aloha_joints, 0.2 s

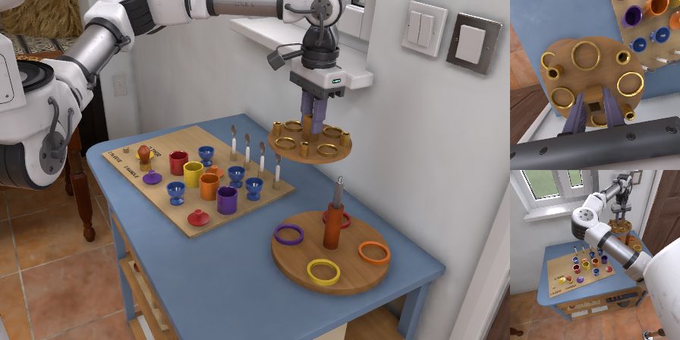R joints -37 110 85 95 -111 -93 -46, 739 -117 267, 0 0 -100, 23 97 0, 24. Torso joints 612. Base. Camera 96 -630 644, 59 62 -51, 73 -68 3
[-0.650, 1.926, 1.484, 1.666, -1.934, -1.624, -0.811, 0.22, 0.612, 0.000, 0.000, 0.000]

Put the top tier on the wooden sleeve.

[-0.526, 1.934, 1.501, 1.628, -1.937, -1.612, -0.877, 0.11, 0.613, 0.000, 0.000, 0.000]
